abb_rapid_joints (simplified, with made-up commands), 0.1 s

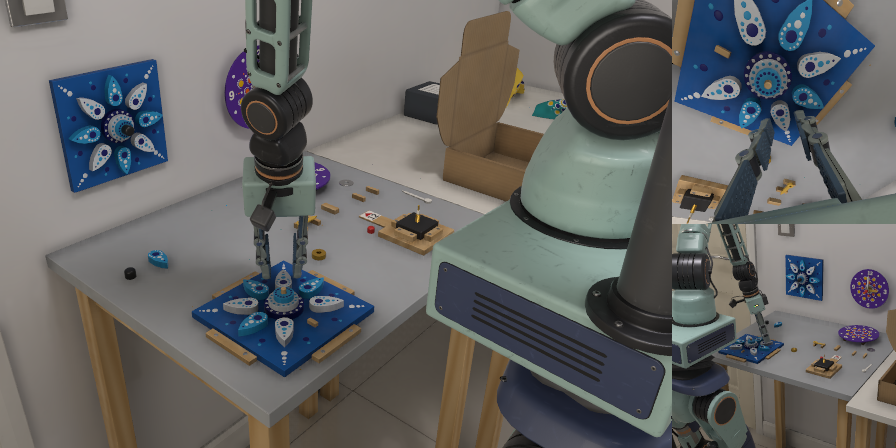R joints -32 45 -19 126 5 3 56, 439 50 54, 19 -17 -97, 66 75 0, 33. Torso joints 429. Camera -173 578 562, 60 -64 -48, -72 -70 2
MoveAbsJ [-32.2,45.2,-18.6,126.4,4.7,2.7,56.2], v10, fine, tool0;
g_MoveTo 33.1;
Set_torso [428.9];

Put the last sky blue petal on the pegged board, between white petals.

MoveAbsJ [-29.5,43.7,-16.8,120.8,2.4,9.4,52.7], v300, fine, tool0;
g_MoveTo 40.0;
